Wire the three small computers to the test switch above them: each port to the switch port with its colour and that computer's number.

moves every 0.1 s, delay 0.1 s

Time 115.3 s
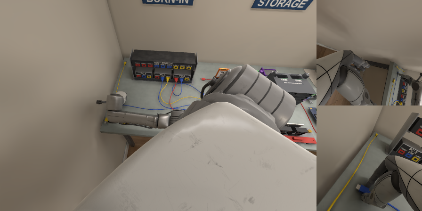C559 R433680366481598502511500599006t516534635i517565637m507547580r489544571e524635311 L430671218540484590556426462104t509510633i525388635m506387635r489387631e434592111 E453559

Rt503526490i504474488m500500497r500500497
R502502500t505541480i508462478
Rt506545476i508460475m500500496r500500497
Rt506544476i506459475m500500497r500500497
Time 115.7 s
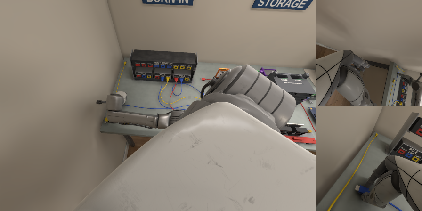C559 R433680366481598502511500599003t516535635i520561636m507547578r489544569e524635311 L430671218540484590556426462104t509510633i525388635m506387635r489387631e434592111 E453559

Rt506544477i508459475m500500497r500500497
Rt506543478m500500497r500500497
Rt506542478m500500497r500501497
R502499501t506543477m500500497r500501497
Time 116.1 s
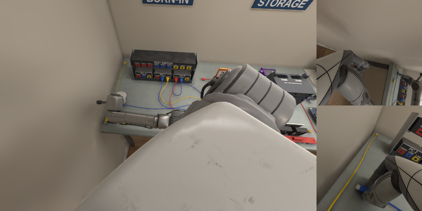C559 R433680366481598502511500599002t516536634i518562636m507547574r489544565e524635311 L430671218540485590556426462104t509510633i525388635m506387635r489387631e434592111 E453559

R502491501500502500500t506543477m500500497r500501497
R503482501500505500500t505540480i508460477m500500497r500501497e497499503
R506480503500510500500t504532486i506466483m500500497e494497507
R508482506500515500500t503525491i505474489m500500497r500501498e492495508
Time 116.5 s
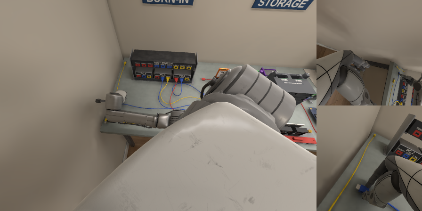C559 R434677366481598503515500599002t516537634i518563636m507547570r489545561e523634311 L430670218540485590556426462104t509510633i525388635m506387635r489387631e435592111 E453559

R511486508500518500500t503527489i505472487m500501498r500501499e489496505
R513489510500519500500t504531486i507468484
R514491511500519500500t504536483i507464481
R516493512501518499500t505539481i508461478
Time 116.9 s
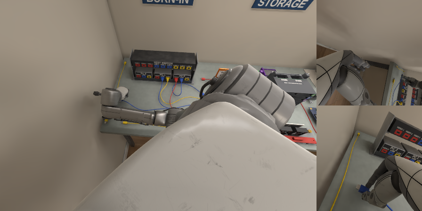C559 R438670370482598507540500592003t516536634i517563636m507548567r489546560e519633313 L430671218540485590556426462104t509510633i525388635m506387635r489387631e434592111 E453559

R516495512501518499500t506542478i510458474
R516496513500518500500t506542478
R516496513500518500500t505542478i509457474
R515497512500518499500t504536483i508463480
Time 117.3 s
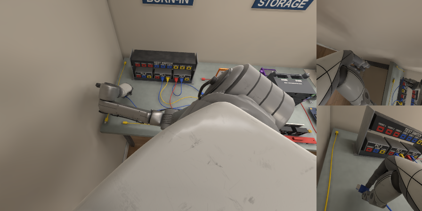C559 R445668376485598512563500577003t516537634i517563636m507548567r489546560e514633312 L430671218540485590556426462104t509510633i525388635m506387635r489387631e435592111 E453559

R516498512500518499500t504534484i507464481e488495506
R516497513501518499500t504534485i507465482
R516496513501518499500t502527490i505472488m500501499r500501499
R515497512500518500500t502520493i504478491
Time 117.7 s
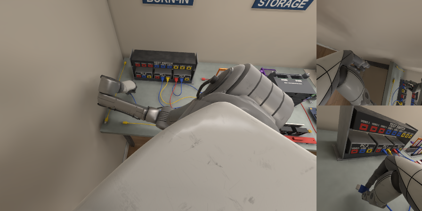C559 R452667381490598516582499557003t516536634i517563636m507548567r489546560e510631314 L430671218540485590556426462104t509510633i525388635m506387635r489387631e435592111 E453559

R515497513500518500500t502523492i504476490
R516498514500518499500t502521493i501478491m500500501r500500501
R516498514500518499500t502521492
R515499514500518500500t503524491i504476490e480492502
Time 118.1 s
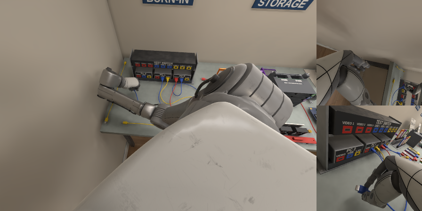C559 R458666387495598519595499532004t516535634i518562636m507549567r489547559e504628316 L430671218540485590556426462104t509510633i525388635m506387635r489387631e435592111 E453559

R515499514501518500500t503522492i504478491e476490501
R514501513501518499500t503524491i505476490e478488505
R514503514500518499500t503528489i505472487e480486510
R513504514500517500500t504532486i507468484r500499500e482486513
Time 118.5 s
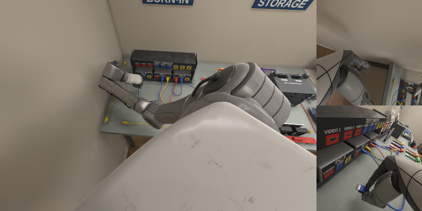C559 R465666394501598520600498504004t516536634i517563636m507549567r489547560e495624318 L430671218540485590556426462104t509510633i525388635m506387635r489387631e435592111 E453559

R512505514500511500500t504536483i507465481e490489512
R511506513500505500500t505540480i508461477
R507503508t505538481i508462478
Rt504534485i507465482
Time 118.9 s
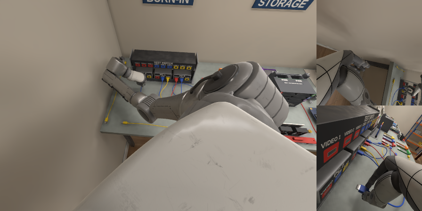C559 R470669399504598518599498487003t516536634i517562636m507549567r489546560e491619322 L430670218540485590556426462104t509510633i525388635m506387635r489387631e435592111 E453559

Rt503526489i505472487m500500499r500501499
Rt502521493i504478491
R501500500t502521493
Rt502521493r500500501
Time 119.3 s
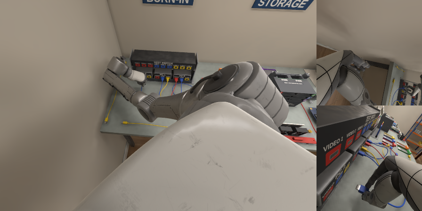C559 R470669400504598519599498486004t516536634i519563636m507549567r489547559e491619323 L430671218540485590556426462104t509510633i525388635m506387635r489387631e435592111 E453559

Rt502521492m500500501
Rt503521492
R501499497500503500500
R500499493500507500500
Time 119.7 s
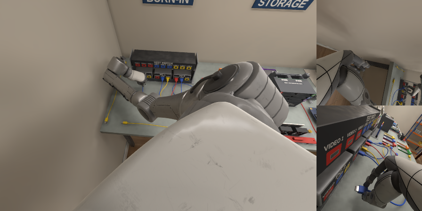C559 R470669400504598519599498487004t516536634i523562636m507549567r489547560e491619323 L430670218540485590556426462104t509510633i525388635m506387635r489387631e435592111 E453559

R500499490499511500500
R500499490499512500500e483491497
R500499492499509500500e483492496
Rt506523492i499475489e491495498
